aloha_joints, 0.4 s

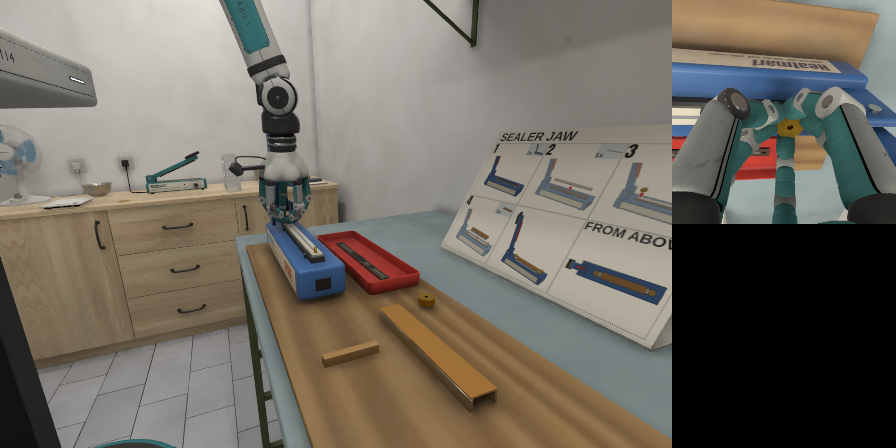R joints -9 53 107 20 21 -59, 527 107 98, -2 12 -99, 66 75 8, 20, tips 0 -12 143, 13 -6 143, 18 11 145, -12 19 145, -13 -4 144. Torso joints 868. Camera 473 -615 266, 22 94 -25, 97 -24 -4
[-0.156, 0.926, 1.873, 0.355, 0.365, -1.026, 0.13, 0.000, -0.012, 0.143, 0.013, -0.006, 0.143, 0.018, 0.011, 0.145, -0.012, 0.019, 0.145, -0.013, -0.004, 0.144, 0.868]

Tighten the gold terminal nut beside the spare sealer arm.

[-0.153, 0.928, 1.862, 0.348, 0.371, -0.734, 0.04, 0.001, -0.008, 0.141, 0.003, 0.003, 0.136, -0.005, 0.006, 0.136, -0.005, 0.005, 0.137, -0.004, -0.004, 0.139, 0.868]
